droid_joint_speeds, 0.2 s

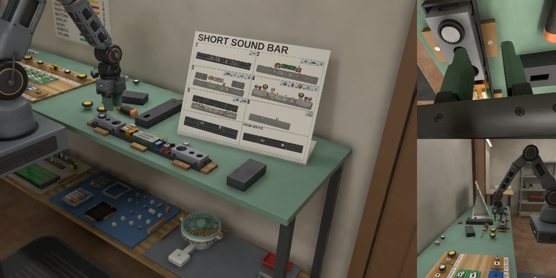R joints 5 25 125 -4 31 -96, 423 -41 77, -1 -4 -100, 100 6 -1, 34. Torso joints 483. Base. Camera -519 -1153 695, 72 52 -46, 60 -80 4

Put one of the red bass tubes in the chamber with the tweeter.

[0.08, 0.40, -0.78, -0.40, 0.32, 0.00, 0.65, 0.000, 0.000, 0.000, 0.00]
